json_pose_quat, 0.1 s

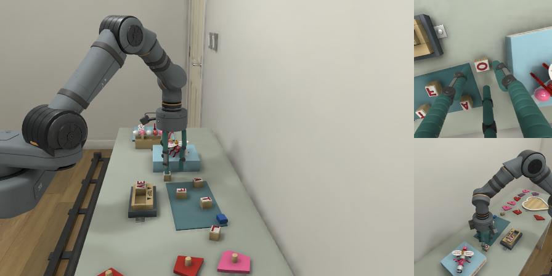R 488 248 50, 0 0 -100, -51 86 -1, 52. Camera 419 -780 508, 17 93 -32, 99 -16 5
{"arm": {"position": [0.488, 0.248, 0.050], "rotation": [0.001, -0.265, 0.964, -0.002], "gripper": 0.052}}

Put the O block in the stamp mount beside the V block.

{"arm": {"position": [0.488, 0.249, 0.038], "rotation": [0.001, -0.267, 0.964, -0.002]}}
